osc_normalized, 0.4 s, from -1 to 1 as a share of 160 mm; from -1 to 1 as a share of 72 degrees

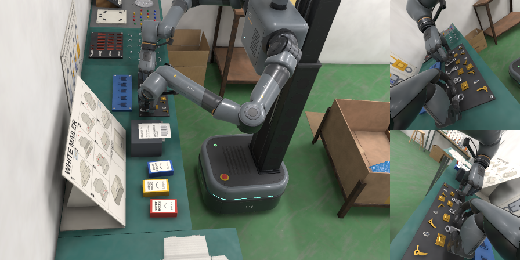R 548 0 28, 0 -1 -100, 26 97 -1, 9, tips 18 28 107, 25 64 109, 6 44 75, -13 41 67. L 564 170 19, 1 2 -100, -17 99 2, 4, tips 17 -31 108, 25 -59 110, 6 -44 70, -13 -40 61. Camera 687 1324 1040, -20 -69 -69, -98 17 11

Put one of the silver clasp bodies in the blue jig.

[0.000, 0.000, 0.000, 0.000, 0.000, 0.000, 0.81, 0.000, 0.000, 0.000, 0.000, 0.000, 0.000, 0.000, 0.000, 0.000, 0.000, 0.000, 0.000, 0.337, -0.144, 0.116, -0.001, -0.001, -0.032, 1.00, 0.000, 0.000, 0.000, 0.000, -0.001, -0.008, 0.000, 0.000, -0.022, 0.000, -0.006, -0.020]
